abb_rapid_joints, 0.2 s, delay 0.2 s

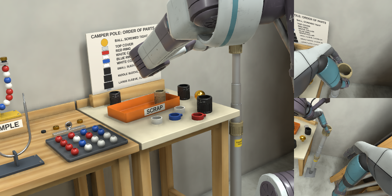R joints 7 106 9 134 70 -56 58, 540 -364 1166, 0 0 -100, 100 0 0, 119, tips 21 -14 152, 30 130 154, 6 130 155. L joints 78 14 -67 99 13 -85 124, 794 -172 1108, 44 -56 -71, -78 -62 1, 33, tips 21 -22 153, 22 -95 155, 9 -56 78. Torso joints 526. Camera -815 522 1367, 95 -15 -29, -18 -98 -7
T_ROB_R: MoveAbsJ [6.6,105.8,9.4,134.0,69.9,-55.6,58.0], vmax, fine, tool0;
T_ROB_R: g_MoveTo 119.0;
T_ROB_R: Set_thumb [21.3,-13.6,151.9];
T_ROB_R: Set_index [29.9,129.6,153.6];
T_ROB_R: Set_middle [5.7,130.3,154.5];
T_ROB_L: MoveAbsJ [77.9,13.9,-66.9,99.4,13.1,-85.4,123.6], vmax, fine, tool0;
T_ROB_L: g_MoveTo 33.5;
T_ROB_L: Set_thumb [21.2,-21.9,153.0];
T_ROB_L: Set_index [22.1,-95.4,154.6];
T_ROB_L: Set_middle [8.8,-56.0,78.3];
Set_torso [525.9];

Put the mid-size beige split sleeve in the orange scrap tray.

T_ROB_R: MoveAbsJ [6.3,106.0,9.6,134.0,69.8,-55.5,58.3], vmax, fine, tool0;
T_ROB_R: Set_thumb [21.2,-13.5,151.9];
T_ROB_R: Set_index [30.0,129.5,153.6];
T_ROB_L: MoveAbsJ [78.7,20.6,-63.3,105.1,17.4,-86.6,120.9], vmax, fine, tool0;
T_ROB_L: g_MoveTo 17.9;
T_ROB_L: Set_thumb [23.6,-54.1,145.1];
T_ROB_L: Set_index [26.3,-64.0,147.4];
T_ROB_L: Set_middle [8.8,-56.0,78.2];
